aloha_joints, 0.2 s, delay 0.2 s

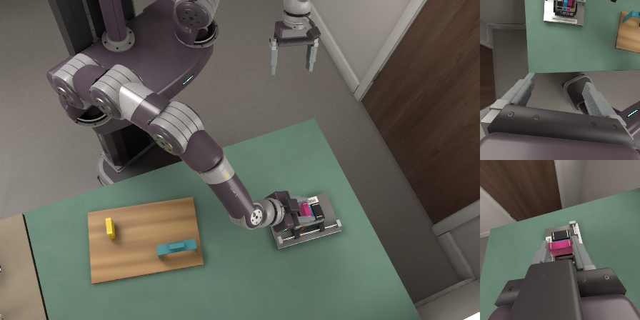R joints -8 57 12 70 -89 -41 52, 641 44 122, 39 72 -57, 88 -48 0, 45. L joints 30 0 -1 135 37 42 89, 358 257 281, 35 -26 -90, -58 -82 1, 94. Torso joints 752. Base. Camera 690 -420 1234, -22 36 -91, 71 69 10
[0.520, -0.001, -0.026, 2.353, 0.637, 0.732, 1.545, 1.00, -0.144, 1.002, 0.206, 1.228, -1.562, -0.716, 0.914, 0.48, 0.752, 0.000, 0.000, 0.000]

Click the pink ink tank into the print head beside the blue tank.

[0.520, 0.000, -0.026, 2.352, 0.637, 0.733, 1.545, 1.00, -0.143, 1.006, 0.208, 1.225, -1.555, -0.717, 0.907, 0.37, 0.752, 0.000, 0.000, 0.000]
